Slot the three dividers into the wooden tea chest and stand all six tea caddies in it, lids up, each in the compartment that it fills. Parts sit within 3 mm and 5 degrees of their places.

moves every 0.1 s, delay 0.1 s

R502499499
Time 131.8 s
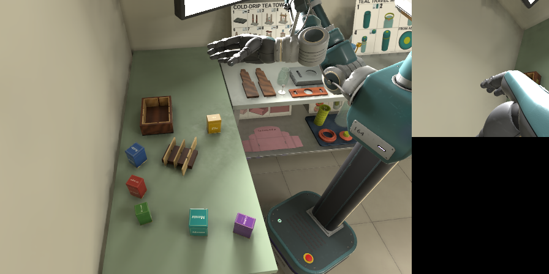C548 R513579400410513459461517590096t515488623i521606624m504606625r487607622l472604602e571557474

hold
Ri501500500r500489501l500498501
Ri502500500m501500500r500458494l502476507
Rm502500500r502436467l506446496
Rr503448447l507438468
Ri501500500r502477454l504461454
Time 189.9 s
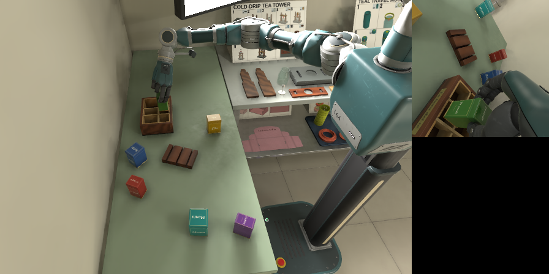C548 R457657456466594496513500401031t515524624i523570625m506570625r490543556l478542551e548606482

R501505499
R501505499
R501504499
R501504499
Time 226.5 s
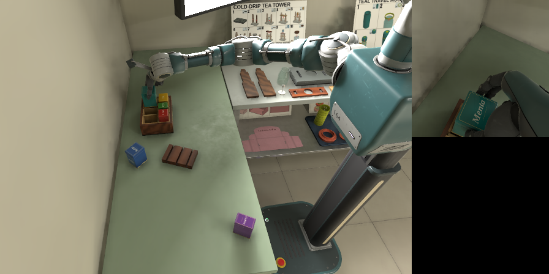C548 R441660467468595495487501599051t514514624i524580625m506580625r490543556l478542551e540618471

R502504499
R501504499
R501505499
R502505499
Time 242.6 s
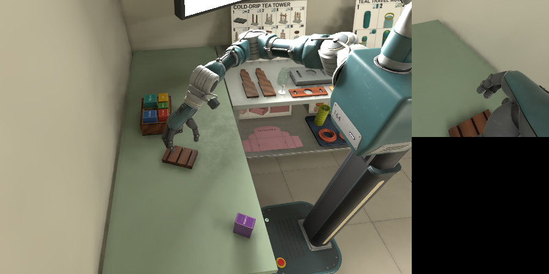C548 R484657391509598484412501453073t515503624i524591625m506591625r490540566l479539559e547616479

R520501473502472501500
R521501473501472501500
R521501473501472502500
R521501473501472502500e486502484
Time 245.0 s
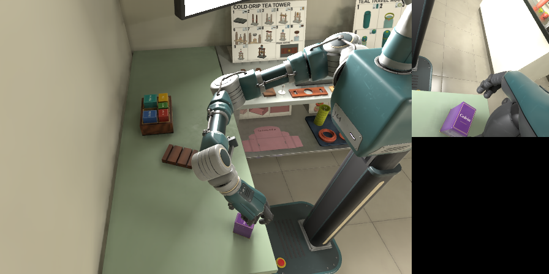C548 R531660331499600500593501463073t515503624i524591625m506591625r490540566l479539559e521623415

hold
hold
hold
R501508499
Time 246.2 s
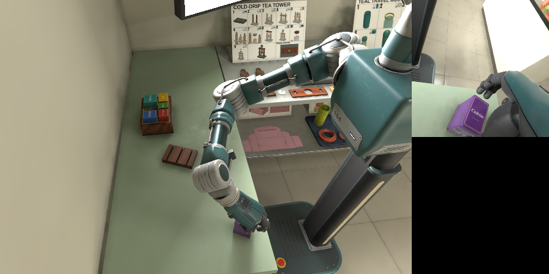C548 R531672330499600501593501463067t515506624i524588625m506588625r490540566l479539559e524628414

Rt500506500i499498500m500497500r500500499l500500499
Rt500512499i499495500m500496499r500500497l500500497
Rt501519498i499489499m500490498
Rr500500497
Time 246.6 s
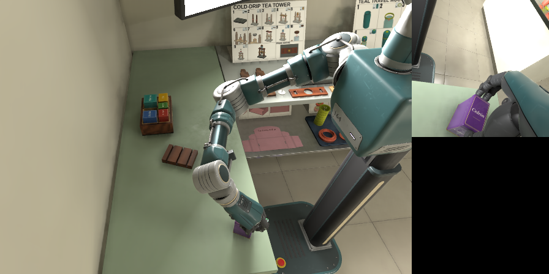C548 R531673330499600501593501463053t515513624i524582625m506582625r490540565l479539558e524628414

R501498500t501517497i499490499m500490498r500500497l501501498
R501489501500501500500l501501498e496493503
R500478503500502500500r500500497l501501498
R494468510500507500500r500500497l500500498
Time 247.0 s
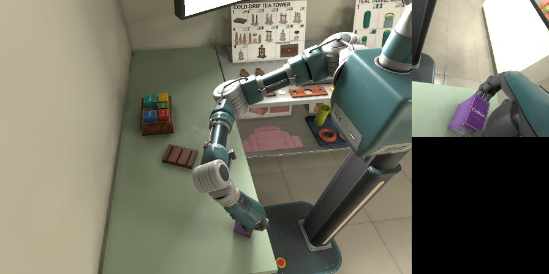C548 R531671331499600501593501463051t515514624i523580625m507581625r490540561l479540555e523627414

R486464520500513500500
R478471532500520500500r500501497l500500498
R473483540500524500500
R471492543500526500500e509494555
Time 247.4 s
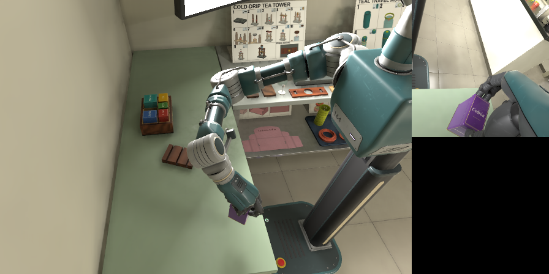C548 R525658338499600501585501448051t515514624i523580625m507580625r490540558l479540553e521622425

R470494543500527500500r500501499l500501499e512492553
R470494542500527500500
R471494542500526500500
R471494543500526500500r499502499l500501499
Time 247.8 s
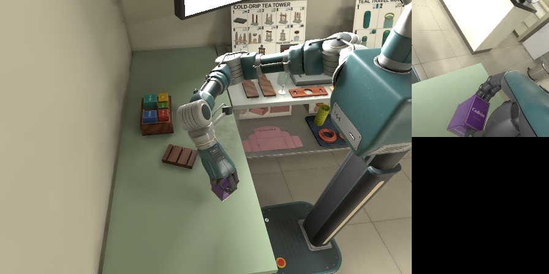C548 R512655357500600500559500419051t515514624i523580625m507580625r490541557l478541552e526620448

R471494543501527500500
R471495543501527500500
R471494542500526501500
R471494542500526501500e520488530
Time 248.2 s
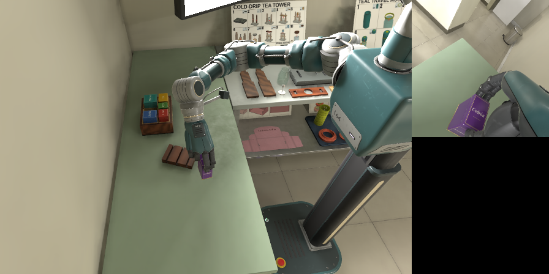C548 R498653377500600500520500402051t515514624i523580625m507580625r490543556l478542551e536616468

R471494543501526500500e519487527
R470493543501527500500e518488523
R470494542500527500500e517489520
R471494542500526501500e516492517
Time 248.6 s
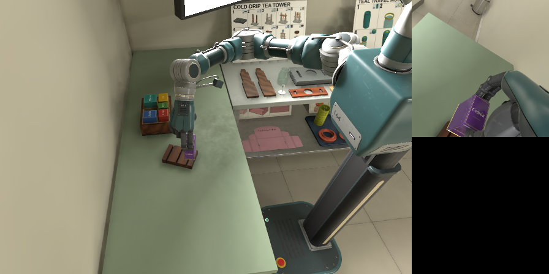C548 R485650395501600500481500402051t515514624i523580625m507580625r490543556l478542551e544611478

R471494543501526501500e515492515
R471493542501527501500
R471493542500527501500
R471493542500526501500
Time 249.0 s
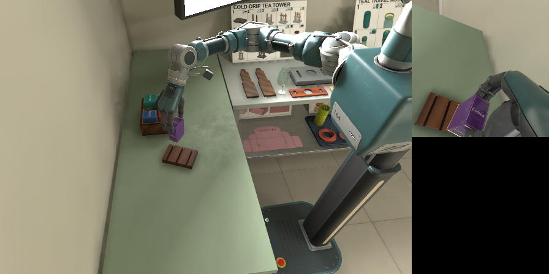C548 R474648411500600500450500413051t515514624i523580625m507580625r490543556l478542551e548608482

R471493543501526500500
R471493542501527500500
R471494542501527501500
R471493542501527501500
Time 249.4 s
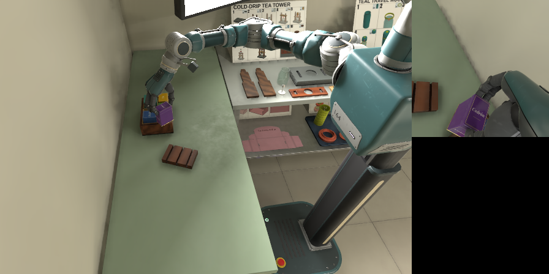C548 R459645431501600500418500443051t515514624i523580625m507580625r490543556l478542551e550606484

R471493542501526501500
R472495540501525501500e492495495
R475497536500523501500
R483505524500516501500
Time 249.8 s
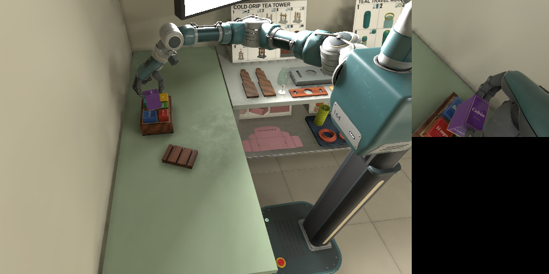C548 R448643447500600500404500472051t515514624i523580625m507580625r490543556l478542551e548605483

R492513512501509501500
R498512503
hold
hold
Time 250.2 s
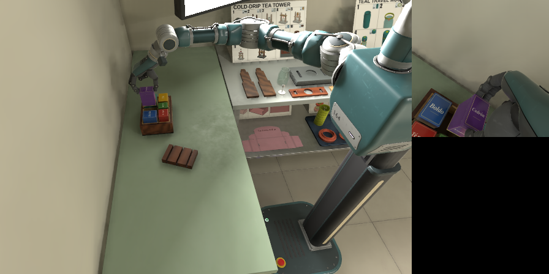C548 R443647454500600500401500488051t515514624i523580625m507580625r490543556l478542551e546606482

hold
hold
Rt502517498i500491499m499492499
R501501498
R501503498
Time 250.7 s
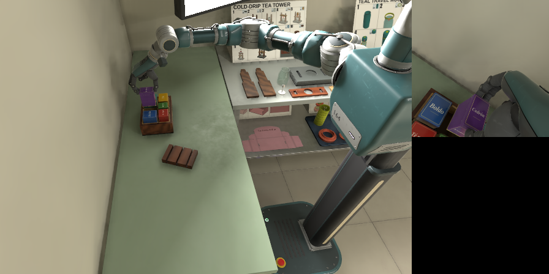C548 R443647454499600500401499488051t515514624i523580625m507580625r490543556l478542551e546606482

R501504497500500499500
R501504498
R501504498
R501505499
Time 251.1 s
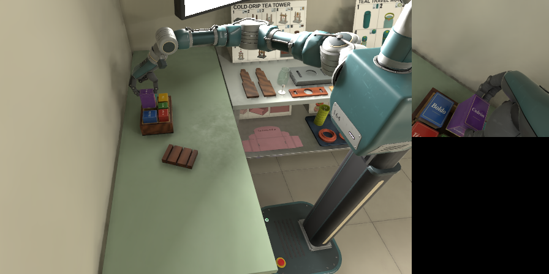C548 R443649453500600500401500488051t516514624i524580625m506580625r490543556l478542551e546606481

R502505499t501516498
R502505499i500492499m499493499
R502505499t501515498
R501505499
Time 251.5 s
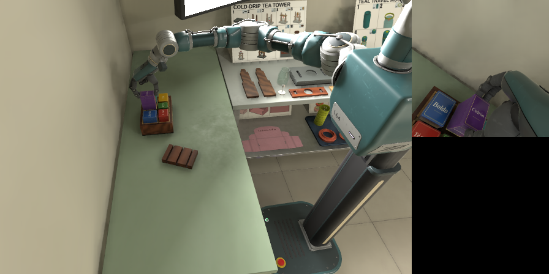C548 R443652453500600500401500488051t515514624i524580625m506580625r490543556l478542551e546607481

R501504499
R501504499
R501504499
R502505499
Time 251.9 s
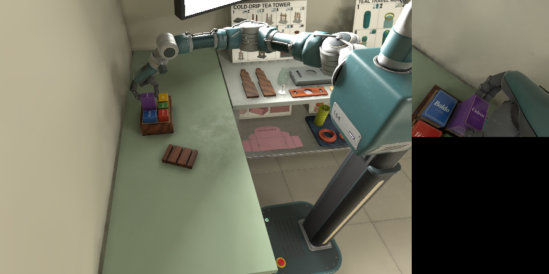C548 R443654453500600500401500488051t515514624i524580625m506580625r490543556l478542551e546608481

R502505499
R502505499
R501504499
R501504499
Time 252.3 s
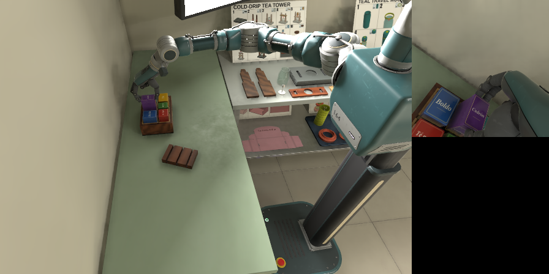C548 R443657453500600500401500488051t515514624i524580625m506580625r490543556l478542551e546609481

R501505499
R502505498
R502505498
R501504498
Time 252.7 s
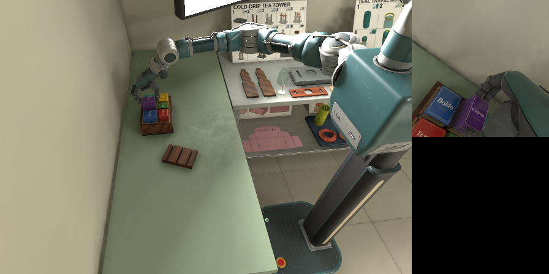C548 R443659454500600500401500488051t515514624i524580625m506580625r490543556l478542551e546610480

R501505499499500500500
R501505499
R502505499
R502504499
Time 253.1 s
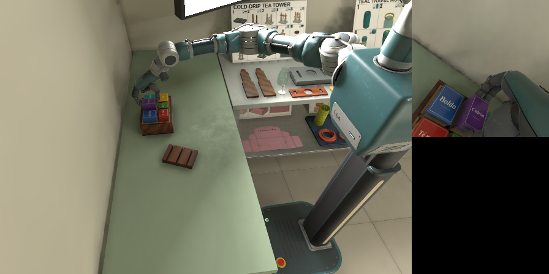C548 R443662453500600499401500488051t515514624i524580625m506580625r490543556l478542551e546611480

R502504499t500515498i499492499m501493498
R501504499
R501505499
R501505499
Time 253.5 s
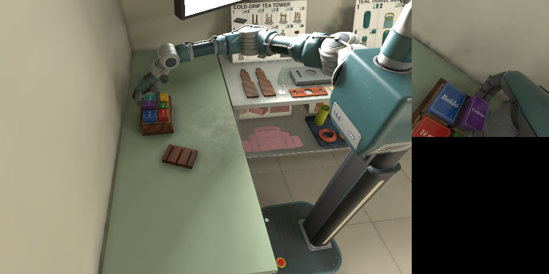C548 R443664453500600499401500488051t515514624i524580625m507580625r490543556l478542551e546612480

hold
R501499499t501516498i499491499
hold
R502499499
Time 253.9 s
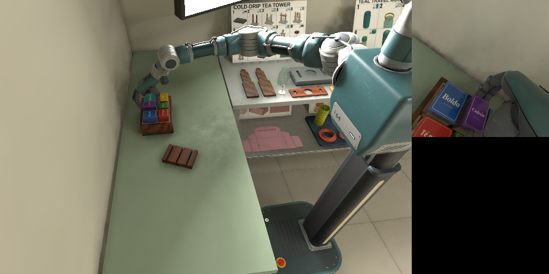C548 R443665453501600499401500488051t515514624i524580625m507580625r490543556l478542551e546612479

hold
hold
hold
Rt501515498i499492499m499493499
Rt500507500i500497500m500497500
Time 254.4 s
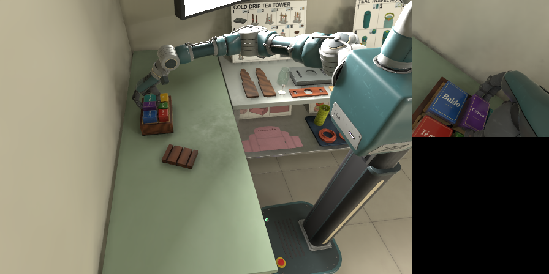C548 R443665453500600499401500488051t515514624i524580625m507580625r490543556l478542551e546612480

Rt500499500i500501500m501500500
Rt500499500m500501500
Rt500498500i500502500m500502500
Rt500498500i500502500m500502500
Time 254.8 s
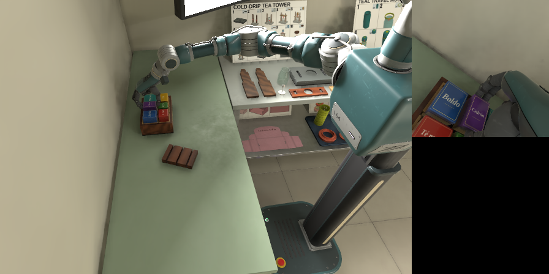C548 R443665453500600499401500488054t515512624i524581625m507582625r490543556l478542551e546612480

Rt500496500i500503500m500503500
Rt500497500
hold
hold
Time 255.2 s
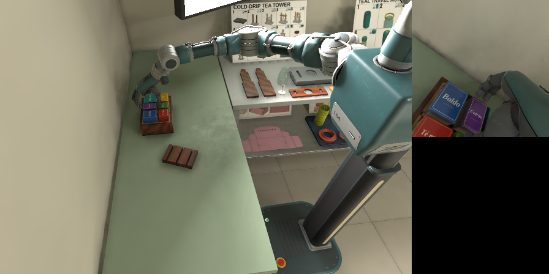C548 R443665453500600499401500488060t515509624i524584625m507585625r490543556l478542551e546612480

hold
R501493499
R501486499t500499500
R504474498t500493500i500506500m500506500r500498504l500498503
R508465497t500488500i500512500m500512500r500499504l500499503
